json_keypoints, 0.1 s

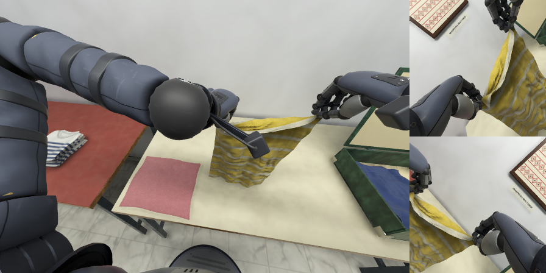R 434 -209 427, 41 1 -91, 87 29 39, 0, tips 17 46 121, 21 57 126, 4 53 124, -13 50 122, -28 52 110. L 427 15 375, 41 1 -91, -84 40 -37, 0, tips 16 -45 121, 20 -58 124, 4 -59 125, -13 -55 122, -27 -57 109. Base. Head 10 45. Camera 130 14 614, 70 12 -71, 17 -99 0
{"right": {"points": [385.3, -210.5, 536.9, 425.3, -211.9, 423.4, 442.8, -206.1, 431.2], "thumb": [16.5, 46.3, 121.4], "index": [21.2, 57.2, 125.9], "middle": [4.2, 52.9, 123.9], "ring": [-12.7, 49.7, 122.0], "little": [-28.0, 51.8, 109.6]}, "left": {"points": [378.0, 13.2, 484.9, 418.4, 18.6, 371.6, 435.1, 10.6, 378.9], "thumb": [16.1, -45.1, 121.4], "index": [20.3, -58.0, 124.4], "middle": [3.7, -59.0, 124.7], "ring": [-12.7, -55.3, 121.8], "little": [-27.2, -57.3, 109.2]}, "base": [0.0, 0.0, 0.000], "head": [0.173, 0.786]}

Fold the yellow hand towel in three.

{"right": {"points": [385.3, -210.6, 537.1, 425.3, -212.0, 423.5, 442.8, -206.3, 431.3], "thumb": [17.9, 61.8, 114.1], "index": [19.9, 41.4, 119.6], "middle": [4.1, 49.5, 122.0], "ring": [-12.7, 50.1, 122.0], "little": [-28.0, 52.2, 109.6]}, "left": {"points": [378.0, 13.3, 484.8, 418.4, 18.9, 371.5, 435.1, 10.8, 378.9], "thumb": [17.3, -55.1, 117.3], "index": [20.0, -49.9, 121.4], "middle": [3.9, -55.8, 123.4], "ring": [-12.7, -56.0, 121.7], "little": [-27.0, -57.3, 109.2]}}
